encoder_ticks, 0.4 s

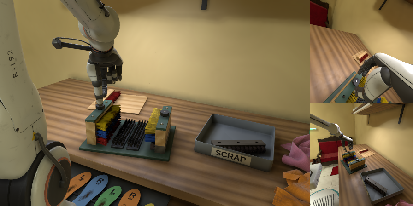R joints -14 -11 128 16 30 -41, 519 178 154, 4 2 -100, 86 50 4, 47, tips 19 33 176, 33 99 178, 10 103 177, -14 58 87, -31 56 78. Torso joints 461. Base. Camera -147 -295 461, 86 35 -38, 39 -92 4
1887,1927,3508,2227,2387,1577,47,19,33,176,33,99,178,10,103,177,-14,58,87,-31,56,78,461,0,0,2048

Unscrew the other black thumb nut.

1856,1895,3508,1878,2395,2080,45,21,33,176,34,99,178,9,100,177,-14,57,91,-30,54,82,461,0,0,2048
